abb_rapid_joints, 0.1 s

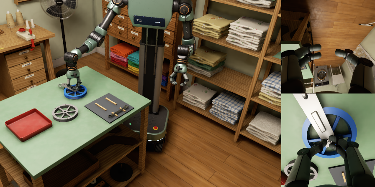R joints 24 25 66 23 -92 -145, 527 -438 52, 0 0 -100, -72 70 0, 4, tips 0 -11 145, 12 10 146, -12 9 147. L joints -8 12 125 11 -94 -110, 442 272 137, 38 0 -93, 42 89 17, 32, tips 0 25 129, 12 -24 131, -12 -24 130. Torso joints 786. Base. Camera 1990 300 1087, -82 -15 -56, -20 98 4
T_ROB_R: MoveAbsJ [23.9,25.0,66.5,22.7,-92.3,-145.4], vmax, fine, tool0;
T_ROB_R: g_MoveTo 3.8;
T_ROB_R: Set_thumb [0.0,-10.9,145.3];
T_ROB_R: Set_index [11.5,10.4,146.5];
T_ROB_R: Set_middle [-11.5,9.5,146.7];
T_ROB_L: MoveAbsJ [-7.8,12.2,124.8,10.7,-94.0,-110.0], vmax, fine, tool0;
T_ROB_L: g_MoveTo 31.9;
T_ROB_L: Set_thumb [0.0,25.3,129.4];
T_ROB_L: Set_index [11.5,-23.7,130.5];
T_ROB_L: Set_middle [-11.5,-23.7,130.4];
Set_torso [786.5];
Set_base [0.0,0.0,0.0];

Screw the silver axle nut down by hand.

T_ROB_R: MoveAbsJ [23.6,25.2,66.5,22.9,-92.1,-115.9], vmax, fine, tool0;
T_ROB_R: g_MoveTo 0.0;
T_ROB_R: Set_thumb [0.0,-4.7,142.7];
T_ROB_R: Set_index [11.5,6.7,145.4];
T_ROB_R: Set_middle [-11.5,6.1,145.4];
T_ROB_L: g_MoveTo 32.0;
T_ROB_L: Set_thumb [0.0,24.9,129.7];
T_ROB_L: Set_index [11.5,-24.3,130.5];
T_ROB_L: Set_middle [-11.5,-24.3,130.4];
Set_base [-0.1,0.0,0.0];
